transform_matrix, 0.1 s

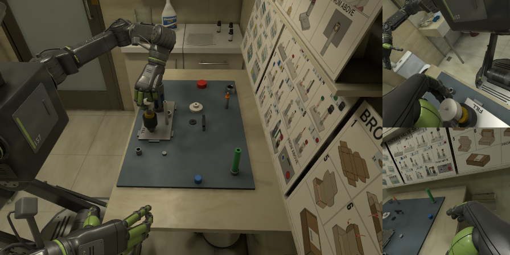R 402 -280 180, -1 82 -57, 100 1 -1, 96, tips 15 -12 123, 21 106 124, 4 106 125, -13 107 122, -28 104 102. L 393 146 158, -1 3 -100, 44 90 2, 33, tips 16 -21 125, 24 -69 125, 6 -68 126, -10 -43 56, -22 -42 51. Base. Camera 564 -555 674, -2 74 -67, 100 2 0
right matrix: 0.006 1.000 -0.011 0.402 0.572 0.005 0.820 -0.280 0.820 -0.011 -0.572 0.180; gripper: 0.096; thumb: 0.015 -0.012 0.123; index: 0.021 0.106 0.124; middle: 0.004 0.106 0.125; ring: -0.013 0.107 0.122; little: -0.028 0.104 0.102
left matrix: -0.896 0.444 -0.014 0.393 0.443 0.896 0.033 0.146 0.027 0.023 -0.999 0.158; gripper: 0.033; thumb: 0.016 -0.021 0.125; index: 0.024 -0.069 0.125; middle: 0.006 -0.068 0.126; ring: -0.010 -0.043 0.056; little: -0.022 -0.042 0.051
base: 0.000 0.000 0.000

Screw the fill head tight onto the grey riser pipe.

right matrix: 0.006 1.000 -0.011 0.402 0.571 0.006 0.821 -0.280 0.821 -0.011 -0.571 0.180
left matrix: -0.629 0.777 -0.008 0.392 0.777 0.629 0.042 0.146 0.037 0.020 -0.999 0.157; gripper: 0.018; thumb: 0.016 -0.032 0.122; index: 0.023 -0.063 0.125; middle: 0.006 -0.062 0.124; ring: -0.010 -0.042 0.056
